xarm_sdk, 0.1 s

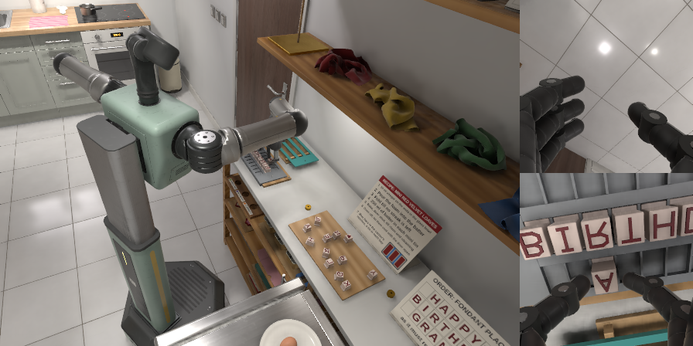R 601 -116 72, 2 5 -100, 47 88 6, 29, tips 0 -24 145, 23 91 138, 0 23 147, -23 96 135. L 250 699 -5, -1 0 -100, -19 98 0, 40, tips 0 29 145, 23 -28 147, 0 -28 147, -23 -28 147. Base. Camera -474 -856 1104, 60 45 -66, 64 -76 6
right.set_servo_cartesian([601.4, -115.7, 71.8, 176.8, -0.3, 152.1])
right.set_gripper_position(197)
right.move_thumb(0.0, -24.1, 144.6)
right.move_index(23.0, 91.3, 138.3)
right.move_middle(0.0, 22.8, 146.6)
right.move_ring(-23.0, 96.1, 134.8)
left.set_servo_cartesian([250.4, 699.3, -5.2, 179.8, -0.5, -169.1])
left.set_gripper_position(269)
left.move_thumb(0.0, 29.5, 144.8)
left.move_index(23.0, -28.1, 146.6)
left.move_middle(0.0, -28.1, 146.6)
left.move_ring(-23.0, -28.1, 146.6)
base.move(0.0, 0.0, 0.0)

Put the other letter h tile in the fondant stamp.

right.set_servo_cartesian([602.1, -116.1, 84.1, 176.9, -0.3, 152.1])
right.set_gripper_position(207)
right.move_thumb(0.0, -24.3, 145.1)
right.move_index(23.0, 97.4, 133.2)
right.move_middle(0.0, 23.0, 147.0)
right.move_ring(-23.0, 99.5, 131.7)
left.set_servo_cartesian([250.3, 699.3, -5.0, 179.8, -0.5, -169.1])
left.move_thumb(0.0, 29.3, 145.3)
left.move_index(23.0, -27.4, 147.0)
left.move_middle(0.0, -27.4, 147.0)
left.move_ring(-23.0, -27.4, 147.0)
